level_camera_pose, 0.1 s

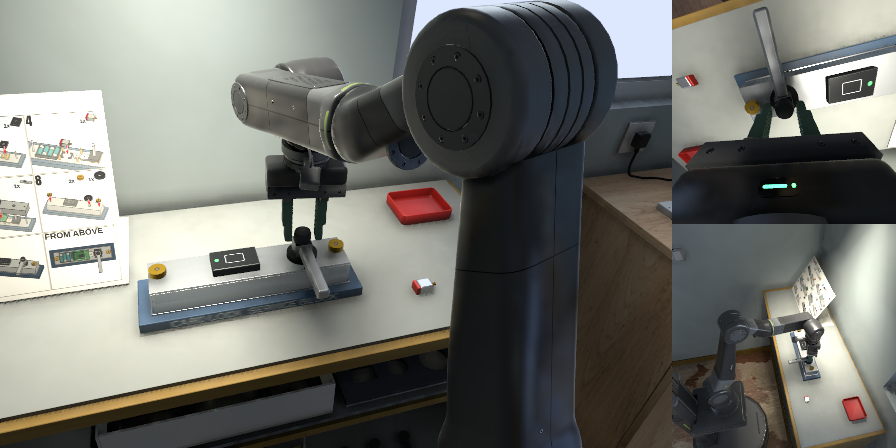R -17 469 641, 0 100 0, -98 0 -18, 35. Base. Camera 587, 4 58 82, 100 -7 0
R496617410500600500402500482035 B500500500

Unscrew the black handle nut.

R496617410500600500405500531035
